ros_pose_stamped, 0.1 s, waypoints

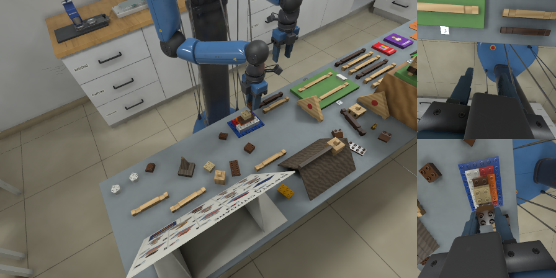R 317 -9 106, 0 0 -100, -100 -8 0, 30. L 166 213 151, 0 0 -100, 0 -100 0, 50. Base. Camera 864 -356 750, -58 15 -80, 39 92 -11
right_pose: {position: {x: 0.3171, y: -0.0095, z: 0.1057}, orientation: {x: 0.736, y: -0.677, z: 0.000, w: 0.003}}
right_gripper: {position: 0.0305}
left_pose: {position: {x: 0.1655, y: 0.2135, z: 0.1506}, orientation: {x: 1.000, y: 0.001, z: -0.001, w: 0.001}}
left_gripper: {position: 0.0496}
base: {forward: 0.0000, left: 0.0000, turn_left: 0.000}

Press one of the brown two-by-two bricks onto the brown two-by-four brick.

right_pose: {position: {x: 0.3182, y: -0.0072, z: 0.1016}, orientation: {x: 0.736, y: -0.677, z: -0.001, w: 0.001}}
right_gripper: {position: 0.0000}
left_pose: {position: {x: 0.1656, y: 0.2135, z: 0.1502}, orientation: {x: 1.000, y: 0.001, z: -0.001, w: 0.001}}
base: {forward: -0.0002, left: 0.0002, turn_left: 0.000}
